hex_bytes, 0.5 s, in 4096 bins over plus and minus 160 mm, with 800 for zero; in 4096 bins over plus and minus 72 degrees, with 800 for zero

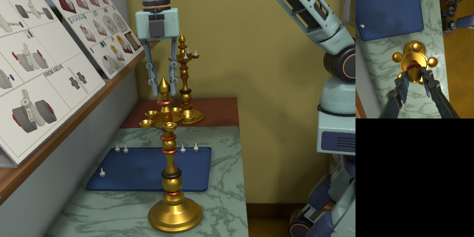R -52 250 882, 0 100 0, 100 0 -4, 29. Base. Camera 630, -3 36 93, 100 7 0

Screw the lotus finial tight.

7FC801802807805CE6FFF800800800
